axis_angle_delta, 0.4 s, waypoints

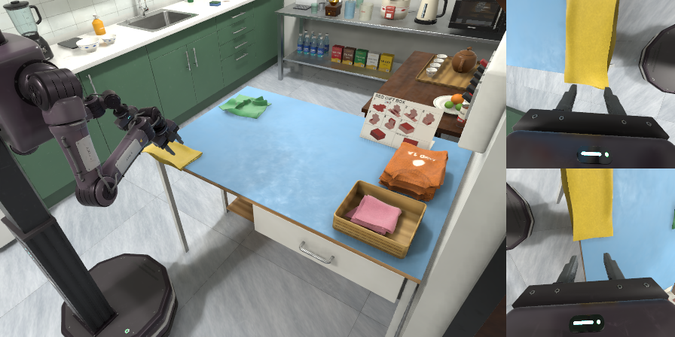R 446 -151 932, 40 1 -92, 92 -1 40, 49. L 467 114 904, 33 -14 -93, -94 0 -34, 52. Base. Camera -264 -1130 1739, 60 49 -63, 59 -81 -6

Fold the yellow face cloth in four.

right position: -0.1 -0.4 0.4; rotation: -0.86 -0.39 -0.32 0.2; gripper: 4.6
left position: -0.1 0.0 0.2; rotation: -0.34 0.61 0.71 0.1
base: 0.0 0.0 0.0
